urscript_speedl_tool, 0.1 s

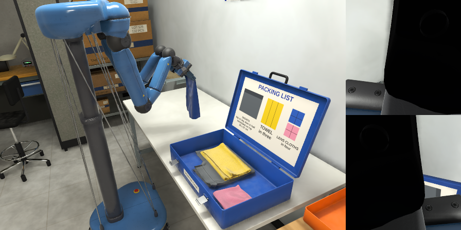R 92 437 1418, 60 75 28, 68 -66 31, 2. L 46 435 1522, 61 74 28, -68 67 -30, 2. Base. Camera 850, -3 43 90, 100 7 0

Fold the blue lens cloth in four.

speedl(in_tool([0.000, 0.000, 0.000, 0.00, 0.00, 0.00]), a=5) # right
rq_move(247) # right
speedl(in_tool([0.000, 0.000, 0.000, 0.00, 0.00, 0.00]), a=5) # left
rq_move(246) # left
set_base([0.000, 0.000, 0.00])
